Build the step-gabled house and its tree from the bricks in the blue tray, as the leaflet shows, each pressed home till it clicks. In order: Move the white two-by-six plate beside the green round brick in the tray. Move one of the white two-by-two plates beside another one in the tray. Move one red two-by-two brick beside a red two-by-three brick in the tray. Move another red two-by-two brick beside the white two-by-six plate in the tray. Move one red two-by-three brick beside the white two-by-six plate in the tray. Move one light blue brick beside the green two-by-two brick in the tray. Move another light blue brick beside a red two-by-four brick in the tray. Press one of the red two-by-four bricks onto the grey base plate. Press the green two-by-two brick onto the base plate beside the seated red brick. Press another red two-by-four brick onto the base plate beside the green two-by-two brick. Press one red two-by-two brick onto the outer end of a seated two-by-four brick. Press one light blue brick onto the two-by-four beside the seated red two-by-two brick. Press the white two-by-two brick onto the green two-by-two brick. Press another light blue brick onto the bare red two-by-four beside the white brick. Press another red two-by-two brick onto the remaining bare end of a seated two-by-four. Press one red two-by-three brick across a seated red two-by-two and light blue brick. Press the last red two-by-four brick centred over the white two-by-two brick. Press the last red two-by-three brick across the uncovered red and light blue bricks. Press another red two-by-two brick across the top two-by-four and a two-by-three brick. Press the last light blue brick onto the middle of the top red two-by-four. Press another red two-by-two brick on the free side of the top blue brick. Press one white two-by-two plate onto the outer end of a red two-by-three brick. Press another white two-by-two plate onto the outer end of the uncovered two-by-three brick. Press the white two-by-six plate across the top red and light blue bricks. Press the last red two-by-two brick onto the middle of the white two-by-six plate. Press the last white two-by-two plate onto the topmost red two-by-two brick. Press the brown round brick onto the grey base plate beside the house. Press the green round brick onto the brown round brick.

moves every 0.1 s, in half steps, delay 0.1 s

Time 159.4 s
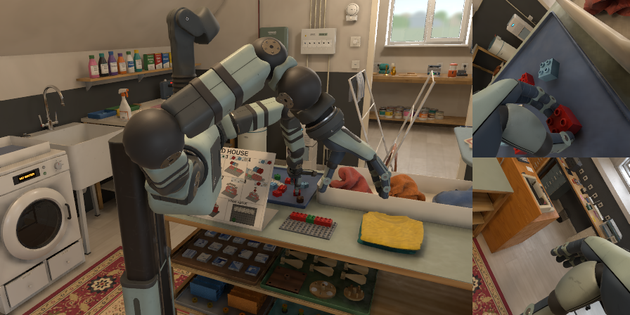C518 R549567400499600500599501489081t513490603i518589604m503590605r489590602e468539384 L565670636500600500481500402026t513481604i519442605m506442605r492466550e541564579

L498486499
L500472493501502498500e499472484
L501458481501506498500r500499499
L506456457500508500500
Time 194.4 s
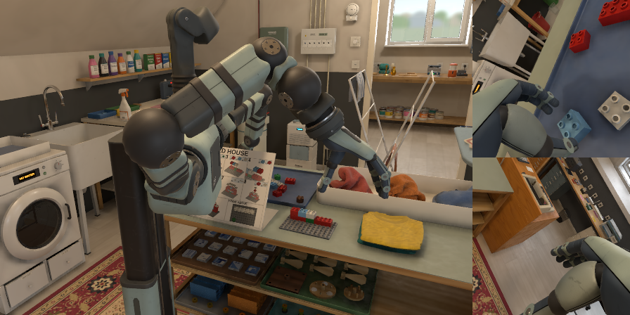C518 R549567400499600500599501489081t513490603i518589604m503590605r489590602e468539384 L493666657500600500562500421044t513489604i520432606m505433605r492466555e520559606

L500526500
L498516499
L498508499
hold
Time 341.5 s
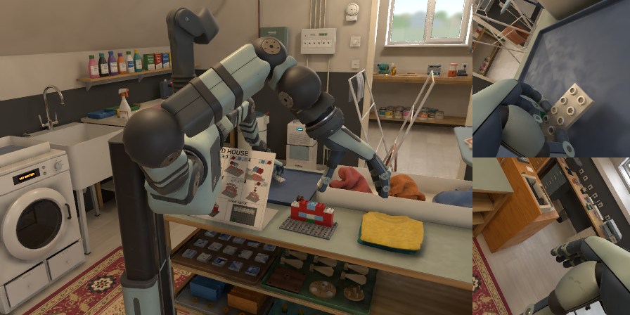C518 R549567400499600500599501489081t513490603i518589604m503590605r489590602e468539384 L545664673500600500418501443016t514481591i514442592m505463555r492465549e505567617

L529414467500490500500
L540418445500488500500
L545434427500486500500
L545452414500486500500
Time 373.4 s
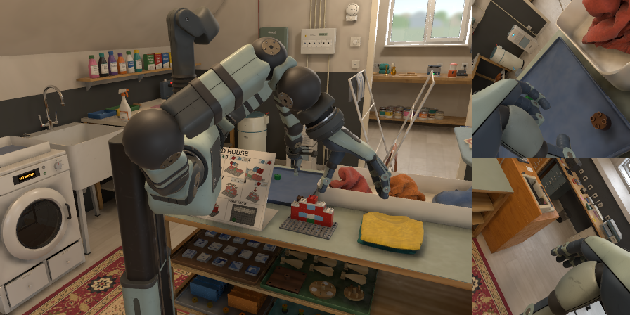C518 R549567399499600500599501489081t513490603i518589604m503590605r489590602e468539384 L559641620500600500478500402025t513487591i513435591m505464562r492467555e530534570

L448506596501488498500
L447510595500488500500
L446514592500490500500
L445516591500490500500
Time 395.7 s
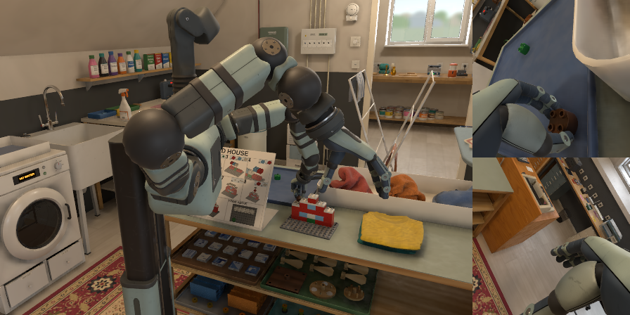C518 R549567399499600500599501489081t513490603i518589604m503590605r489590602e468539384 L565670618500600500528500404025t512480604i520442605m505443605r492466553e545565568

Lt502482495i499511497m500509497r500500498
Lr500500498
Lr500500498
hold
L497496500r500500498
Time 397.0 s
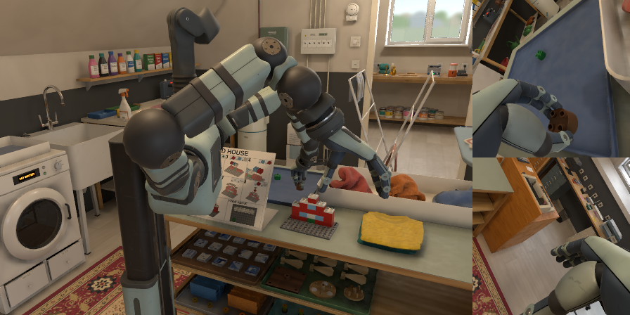C518 R549567399499600500599501489081t513490603i518589604m503590605r489590602e468539384 L562649609501600499528499404025t512480604i521443605m506443605r492465548e537542561

L469470409500500500500
L469480406e477462439
L467488405
L466498404500502500500
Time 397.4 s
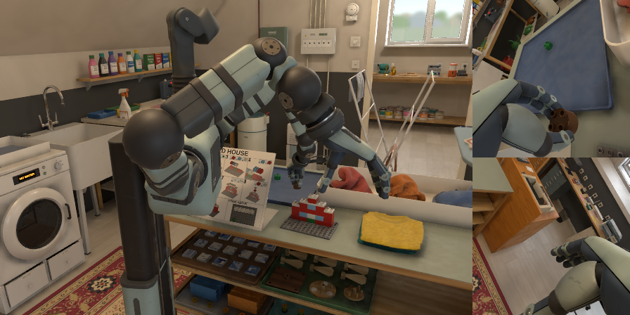C518 R549567399499600500599501489081t513490603i518589604m503590605r489590602e468539384 L556642589501600500527499404025t513480604i521442605m506443605r491464547e533534549

L466504404
L468518411498500499500
L471542420498500499500
L479564443
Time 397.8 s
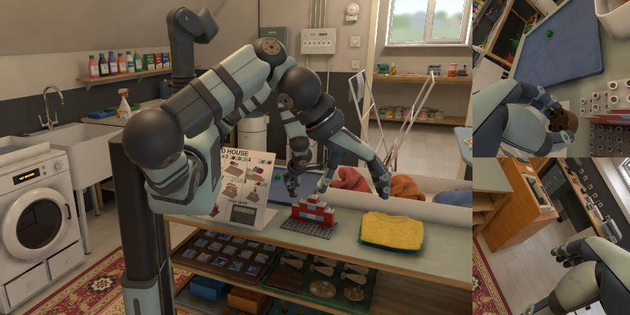C518 R549567399499600500599501489081t513490603i518589604m503590605r489590602e468539384 L549644568502600500526499404025t513480604i521443605m506443605r491464547e532535538

L490578473
L496578495
L498566503
L498548503
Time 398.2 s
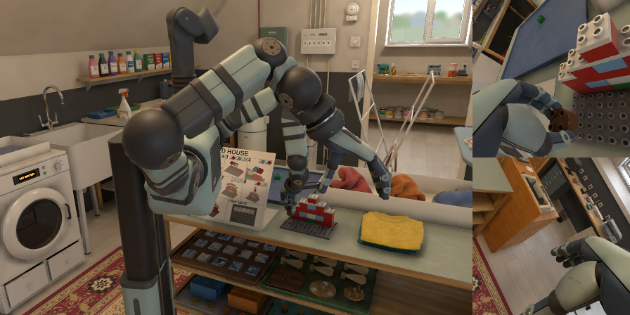C518 R549567399499600500599501489081t513490603i518589604m503590605r489590602e468539384 L547660563501600499526499404025t513480604i521443605m506443605r491464547e539548535

L498534503
L499520502
L499508502
hold
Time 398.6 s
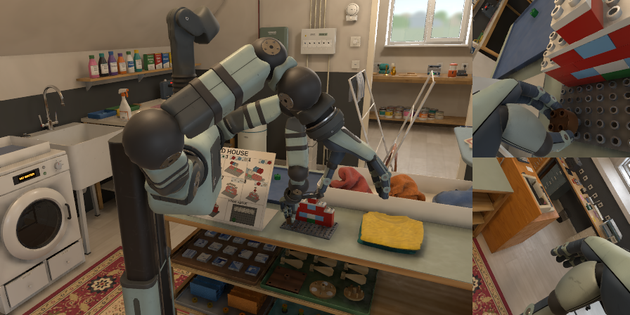C518 R549567399499600500599501489081t513490603i518589604m503590605r489590602e468539384 L547666563502600499526499404025t513480604i521443605m506443605r491464547e541553534

hold
hold
hold
L498502503
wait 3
L493510500500506500500
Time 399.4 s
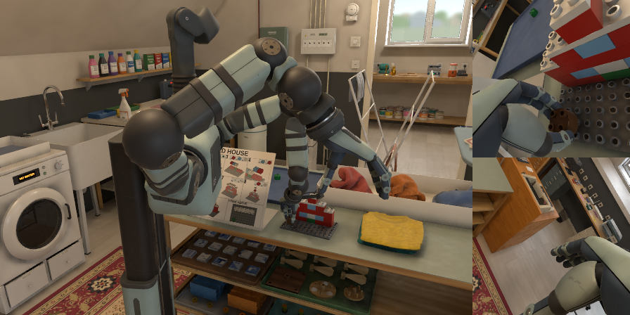C518 R549567399499600500599501489081t513490603i518589604m503590605r489590602e468539384 L547666563502600499526499404025t513480604i521443605m506443605r491464547e541553535

L490516497500508503500
L491516499500506503500
L497514500
hold
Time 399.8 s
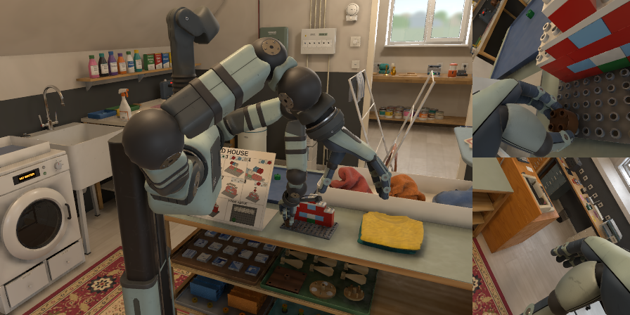C518 R549567399499600500599501489081t513490603i518589604m503590605r489590602e468539384 L546669562500600500522500402025t513480604i521442605m506443605r491464547e542556533

hold
hold
L499510502t502478493i498512497m499509496
L499518502t502472490i497515496m499512495
L499520502500500500500t502471489r500499500
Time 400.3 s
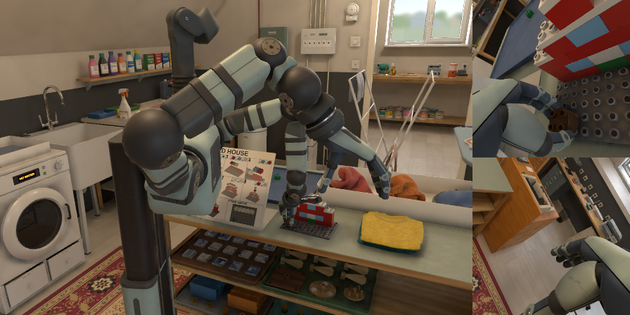C518 R549567399499600500599501489081t513490603i518589604m503590605r489590602e468539384 L546669562501600500522500403024t514480604i520443605m505444604r491464547e542557533

L499522502i498516495
Lt503471489
Li499515495m500512495
L498512503
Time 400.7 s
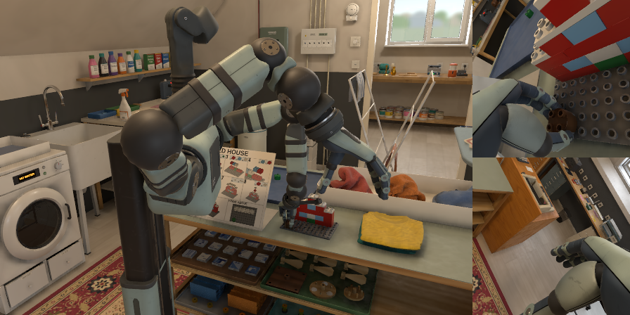C518 R549567399499600500599501489081t513490603i518589604m503590605r489590602e468539384 L546670562501600501522500403024t513480604i520443605m505444604r491463547e543558533

L498504503
L498504503
hold
hold
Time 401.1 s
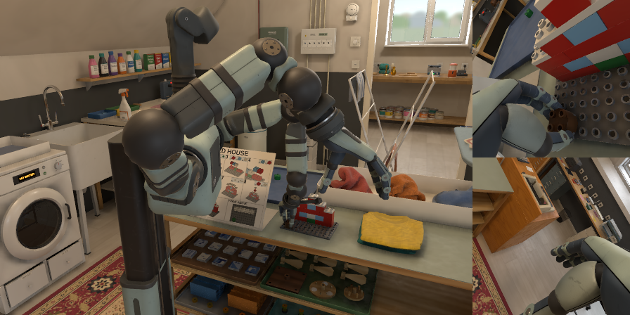C518 R549567399499600500599501489081t513490603i518589604m503590605r489590602e468539384 L546670562501600500522500403024t513480604i521443605m505444604r491463547e542557533

hold
Lt502478493i498511497m500509497
L498504503t500492498i499504499m500503499
L498502503t500501500i500499500m500499500
hold
Li500499500m500499500
L499498502t500500499i500499500m500499500
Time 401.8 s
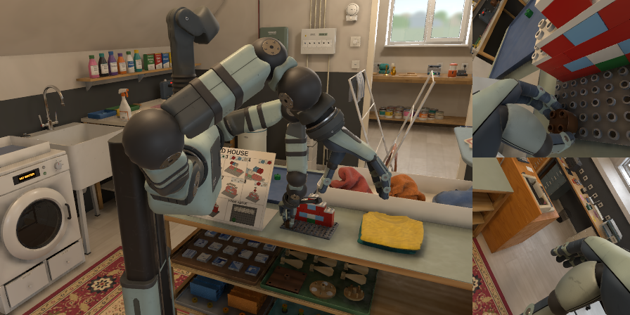C518 R549567399499600500599501489081t513490603i518589604m503590605r489590602e468539384 L546670563501600500522500403028t513483604i521442605m505443604r491463547e542557533

L499490502t500502500i500497500m500497500
L497480500500502500500t500506500i500493500m500492500r500501502
L497474500500508500500t500508500i499492500m500491500r501502505
L496476499500518500500t500505500r501502505
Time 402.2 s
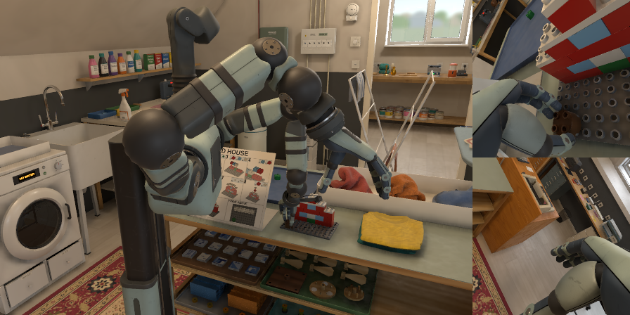C518 R549567399499600500599501489081t513490603i518589604m503590605r489590602e468539384 L546666562500600500520500402039t513487604i521435605m505436605r491465549e541553533

L495484496501526498500r500502506
L493492493501532498500r500501504
L491498491500536500500t500499500e491492486
L491502491500536500500m500500501e497498498
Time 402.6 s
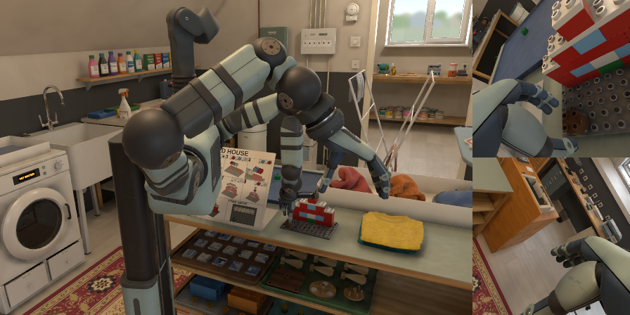C518 R549567399499600500599501489081t513490603i518589604m503590605r489590602e468539384 L545663561501600501500501400045t513490604i520433605m505433605r492466554e538550529

L491504491500536500500r500500501e502500504
L491504489500536500500e502502504
L491504489500536497500e501504496
L491506491500534497500e502508497
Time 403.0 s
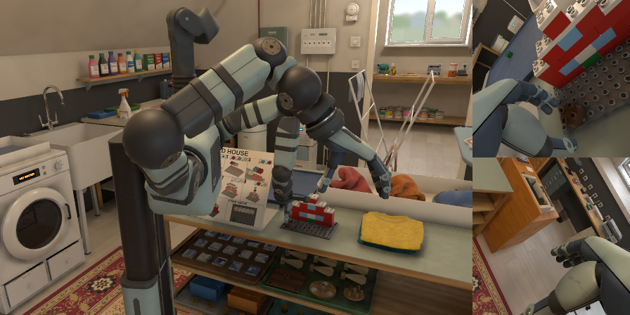C518 R549567399499600500599501489081t513490603i518589604m503590605r489590602e468539384 L543663558501600501473501404044t513489604i520433605m505432605r492466555e539552529

L493508493500532500500e506512505
L495512496500530500500e506512502
L497512500498518499500e503508500
L496512502e501506498
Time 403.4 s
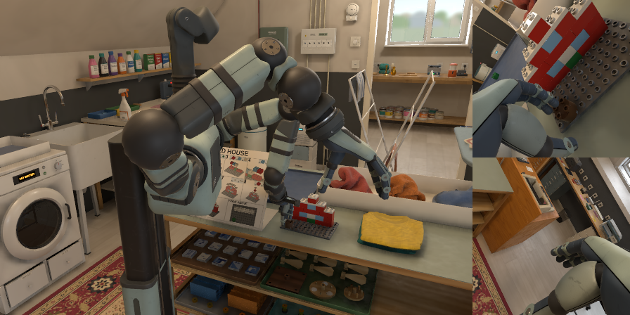C518 R549567399499600500599501489081t513490603i518589604m503590605r489590602e468539384 L543665557502600501452501412044t513489604i520433605m505432605r492466555e541556528

L497514500e501508498
L499520502e503514500
L499522502e505514504
L497522500500500500500e509516511
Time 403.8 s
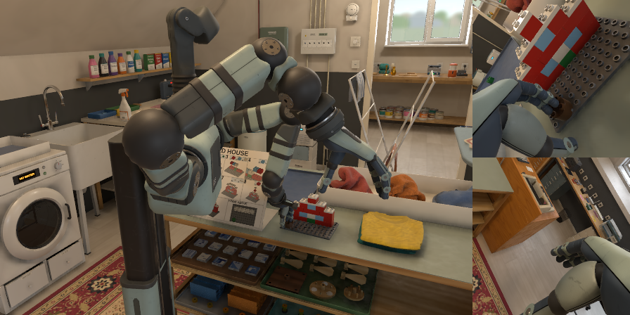C518 R549567399499600500599501489081t513490603i518589604m503590605r489590602e468539384 L543667557502600501451502413042t513489604i520434605m505434604r492466555e541559528

L497522500m501498501e510514520
L497518500e508504520
L497498500i500498501m501497502e499480519
L498478499m500496502
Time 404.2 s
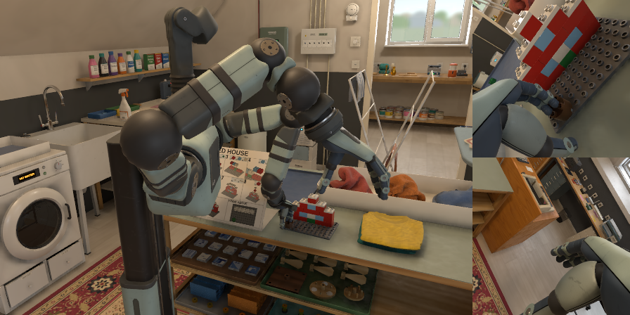C518 R549567399499600500599501489081t513490603i518589604m503590605r489590602e468539384 L542667557503600502451504413043t513489604i520433605m505434604r492466555e542560530

L497474500
L496482499m499500500
L496494499m500501499
hold
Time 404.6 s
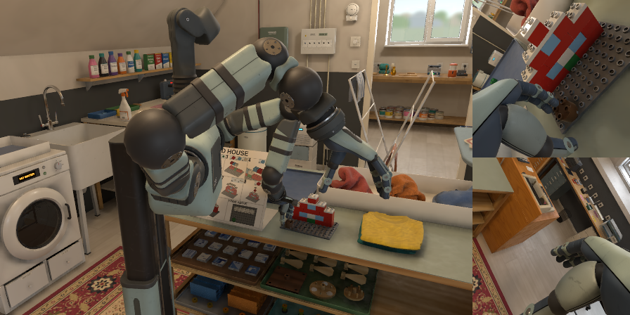C518 R549567399499600500599501489081t513490603i518589604m503590605r489590602e468539384 L542663556502600501451502413045t513489604i520432606m505431606r492466555e541555531

Li500501500m500501500
hold
L498502503
hold
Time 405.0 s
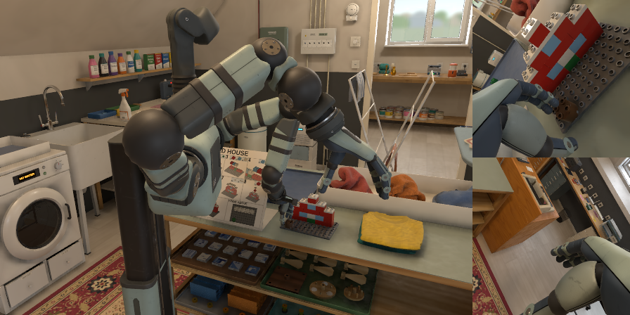C518 R549567399499600500599501489081t513490603i518589604m503590605r489590602e468539384 L542663556502600501451502413044t513489604i520432606m505432606r492466555e541555532

L499494502
L500480503500498500500
L507462507
L520446517500496500500
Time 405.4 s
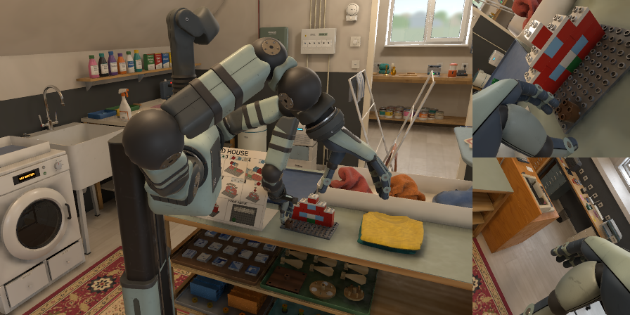C518 R549567399499600500599501489081t513490603i518589604m503590605r489590602e468539384 L543659556502600501452502412044t513489604i520433606m505432606r492466555e539549533

L537438531499494502500
L554440549499492502500
L564448566498492499500
L563462580500494500500
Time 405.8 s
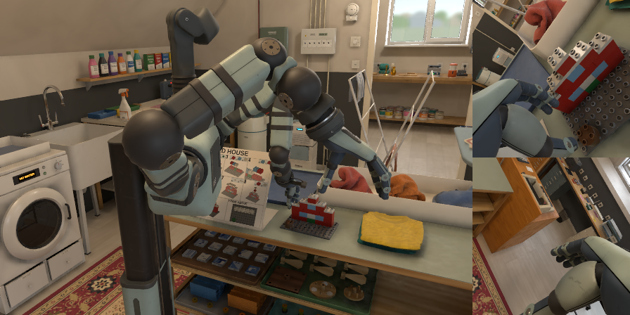C518 R549567399499600500599501489081t513490603i518589604m503590605r489590602e468539384 L552646564502600501456501410044t513489604i520433606m505432606r492466555e532534550

L557472588500494500500
L548480594500492500500
L538486601500492500500
L529492607500494500500
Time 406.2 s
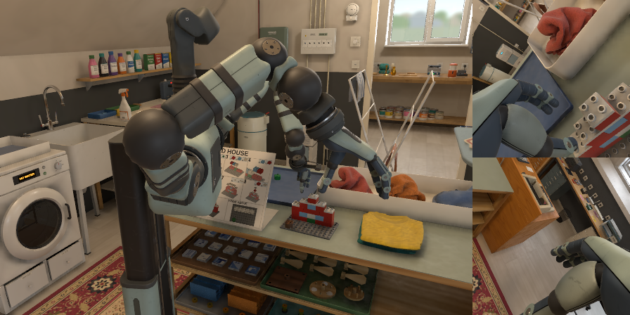C518 R549567399499600500599501489081t513490603i518589604m503590605r489590602e468539384 L564640583501600500462501408044t513489604i520433606m505432606r492466555e528532566

L519496610500494500500e479506574
L511498611500492500500
L501498612501492498500
L495500610501494498500
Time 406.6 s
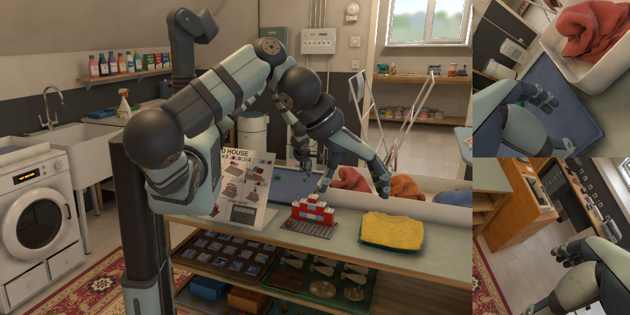C518 R549567400499600500599501489081t513490603i518589604m503590605r489590602e468539384 L568638610501600500467500406044t513489604i520433606m505432606r492466555e524534581

L491502609500492500500
L486502608500492500500
L481502609500492500500
L476504609500492500500
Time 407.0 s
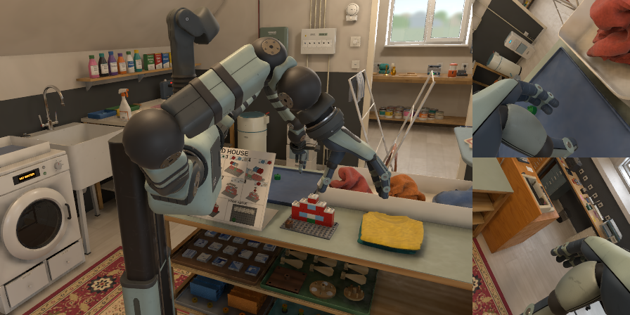C518 R549567400499600500599501489081t513490603i518589604m503590605r489590602e468539384 L566638631500600500472500404044t513489604i520433606m505432606r492466555e519538592

L473506606501494498500
L469508605501494498500
L467512604500492500500
L466518601500492500500
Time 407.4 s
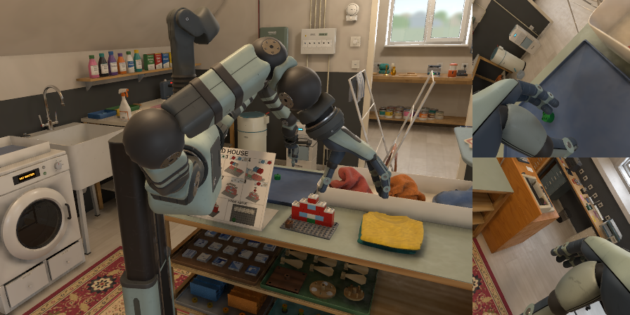C518 R549567400499600500599501489081t513490603i518589604m503590605r489590602e468539384 L560640654500600500477500403044t513489604i520433606m505432606r492466555e515544602

L463526599502492501500
L463534596502492501500
L464546588501494498500
L468556575501494498500
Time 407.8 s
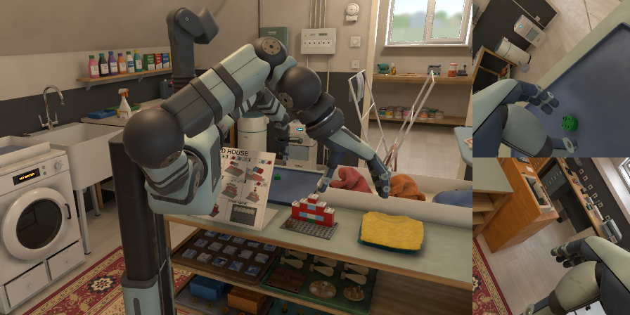C518 R549567400499600500599501489081t513490603i518589604m503590605r489590602e468539384 L553646676499600500483500401044t513489604i520433606m505432606r492466555e513557610

L472562559500494500500
L482560536500494500500
L490550517
L495536506503498500500
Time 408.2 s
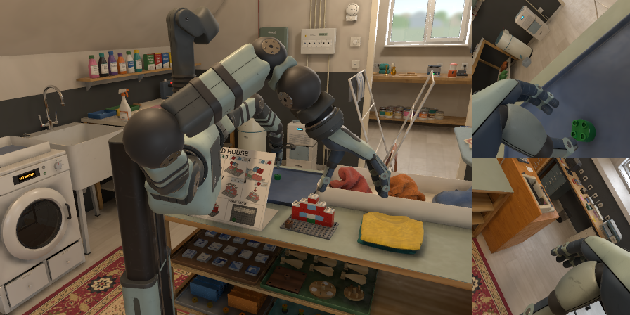C518 R549567400499600500599501489081t513490603i518589604m503590605r489590602e468539384 L548660688499600499487499401044t513489604i520433606m505432606r492466555e513572614

L497522500
L498510499
hold
hold
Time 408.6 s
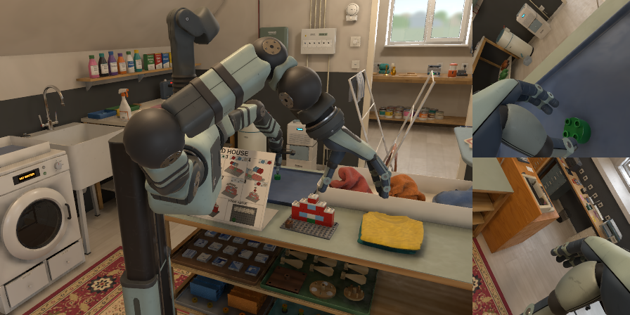C518 R549567400499600500599501489081t513490603i518589604m503590605r489590602e468539384 L548663688499600500488500401044t513489604i520433606m505432606r492466555e514575614

hold
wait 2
L500498497
hold
L498500496
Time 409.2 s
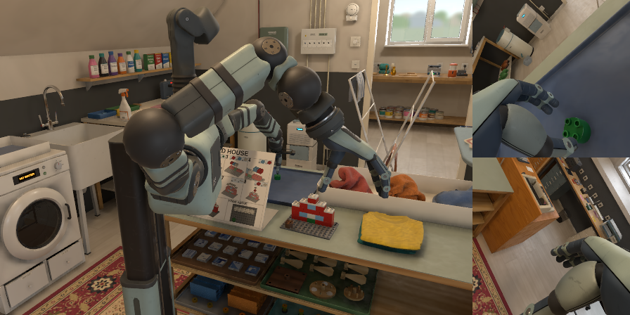C518 R549567400499600500599501489081t513490603i518589604m503590605r489590602e468539384 L548663688499600500488500401044t513489604i520433606m505432606r492466555e514574614

hold
hold
L498508499500498497500
L495518496
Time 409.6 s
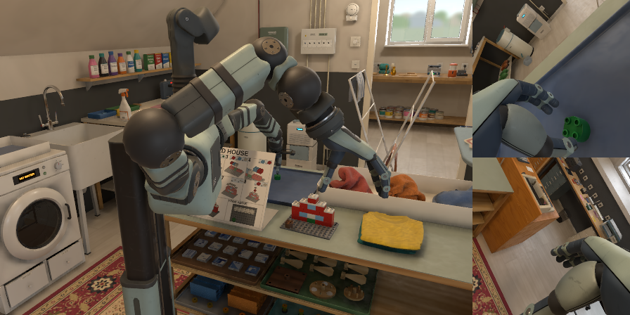C518 R549567400499600500599501489081t513490603i518589604m503590605r489590602e468539384 L548663687500600500488500401044t513489604i520433606m505432606r492466555e514574614

L495528496
L497530498
L497524500
L500516500
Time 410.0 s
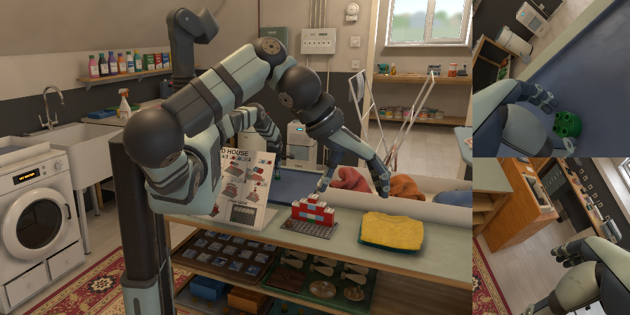C518 R549567400499600500599501489081t513490603i518589604m503590605r489590602e468539384 L547669687500600500489500401044t513489604i520433606m505432606r492466555e514579614

L501508498
hold
L498502499
hold
hold
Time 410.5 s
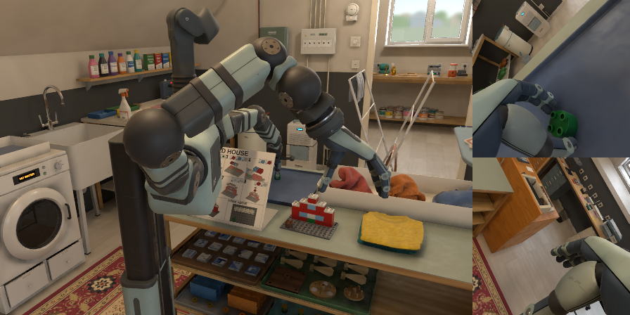C518 R549567400499600500599501489081t513490603i518589604m503590605r489590602e468539384 L547670687501600500489500401044t513489604i520433606m505432606r492466555e514580614

Lt500498501i500502500m500502500
Lt500495501i500505500m500505500
Lt500495500i500505499m500505499
L498500499t500495500i500506500m500506500
Lt500495500i500506500m500505500
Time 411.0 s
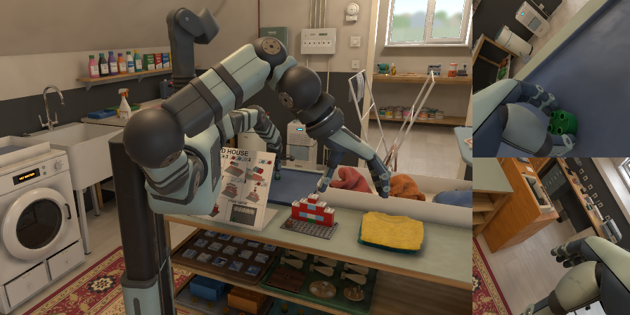C518 R549567400499600500599501489081t513490603i518589604m503590605r489590602e468539384 L547670687501600500489500401034t513484605i520438605m505438605r492466555e514580614

Lt500496500m500505500
Lt500496500i500506500m500505500
Lt500500499i500501500m500505500
Lt500495499i500503499m500501499
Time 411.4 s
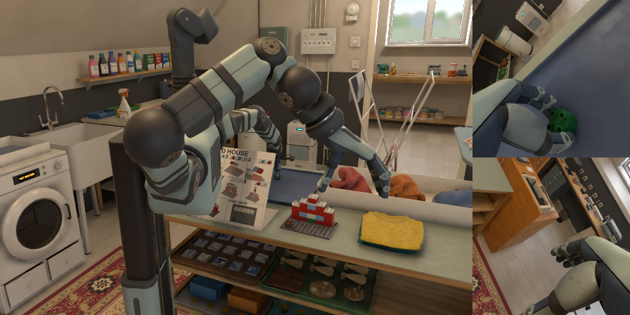C518 R549567400499600500599501489081t513490603i518589604m503590605r489590602e468539384 L547670687501600500489500401028t513482605i520442606m505442606r492466555e514580614

Lt501487497i499506498m500503498r500499498
Lt501480495i499509497m500506497r500500497
Lt502480494m500508497
Lt502481495i499510497r500500498
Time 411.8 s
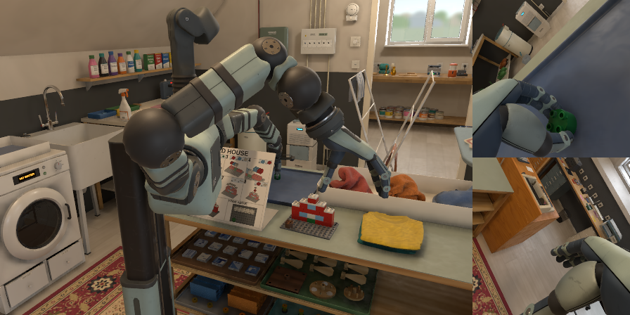C518 R549567400499600500599501489081t513490603i518589604m503590605r489590602e468539384 L547670687501600500489500401025t512480604i520443605m505442605r492466553e514580614

Lt502482495r500500498
Lr500500498
Lr500500498
hold
L498498499r500500498
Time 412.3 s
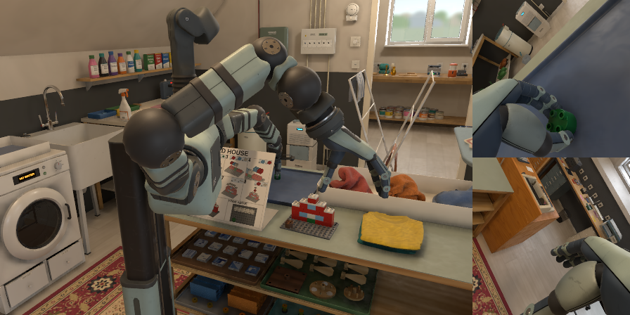C518 R549567400499600500599501489081t513490603i518589604m503590605r489590602e468539384 L547670687501600500489500401025t513480604i521443605m505442605r492466550e514580614

L498488499
L500474497500498500500
L501452491500496500500r500499498
L505434479500494500500
